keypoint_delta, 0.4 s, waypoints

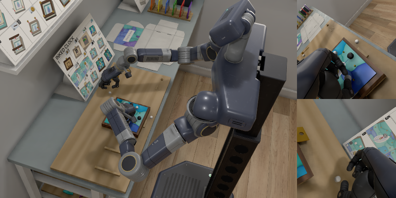R -132 1274 1221, 0 100 0, -98 0 -21, 12, tips 17 28 107, 17 66 108, 6 44 74, -10 41 66, -21 39 60. L -22 1254 983, 0 100 0, -54 0 -84, 3, tips 17 -34 107, 18 -57 108, 7 -45 63, -11 -43 56, -22 -42 51. Base. Camera 1330, 5 74 67, 100 -6 0

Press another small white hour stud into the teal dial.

R500526499t500500500i500500500m500500500r500500500l500500500 L501516499502500504497501497t502490495i502509494m500501501r500500500l500500500 B500500500
